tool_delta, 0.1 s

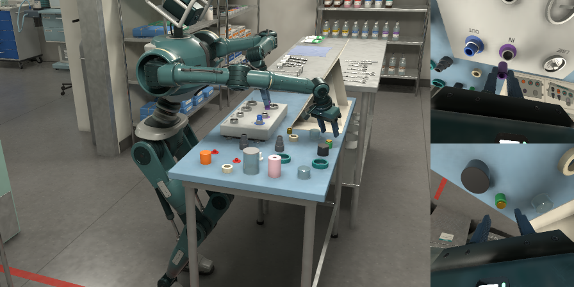R 429 659 1672, 30 92 24, -62 0 79, 52. L 207 600 1891, 25 96 -10, 37 0 93, 21. Base. Camera 728, -1 38 92, 100 3 0

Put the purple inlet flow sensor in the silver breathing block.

R500500500 L514508504499501500495 B500500500
